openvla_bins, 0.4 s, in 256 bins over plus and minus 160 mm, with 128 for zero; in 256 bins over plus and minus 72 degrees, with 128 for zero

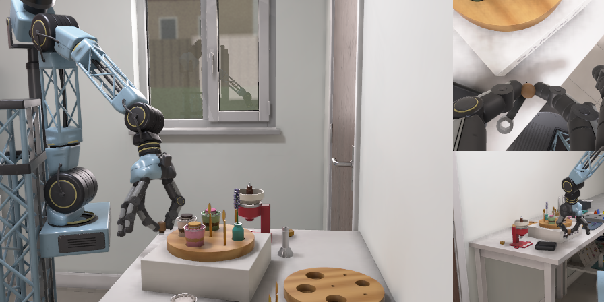R -166 180 1156, 19 95 -24, -86 5 -51, 13, tips 0 -20 175, 30 95 177, 0 16 178, -30 94 176. Camera 417, -1 -99 -14

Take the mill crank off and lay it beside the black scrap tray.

125 160 132 127 126 127 0 128 123 131 128 128 128 128 136 134 128 128 128
